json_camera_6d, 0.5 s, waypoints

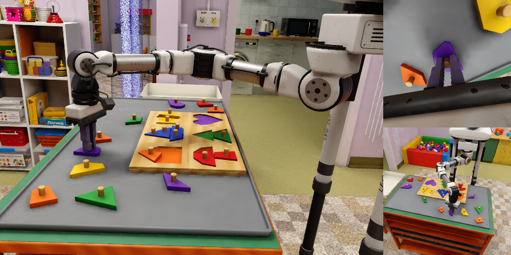R -283 47 876, -4 94 34, -34 31 -89, 13. Base. Camera 388, 4 -94 -34
{"arm": {"position": [-0.283, 0.047, 0.876], "rotation": [0.940, 0.152, -0.306, -0.339, 0.308, -0.889], "gripper": 0.013}, "base": [0.000, 0.000, 0.000]}

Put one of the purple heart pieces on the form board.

{"arm": {"position": [-0.243, -0.002, 0.899], "rotation": [0.624, 0.293, -0.724, -0.780, 0.183, -0.598], "gripper": 0.000}, "base": [0.000, 0.000, 0.000]}
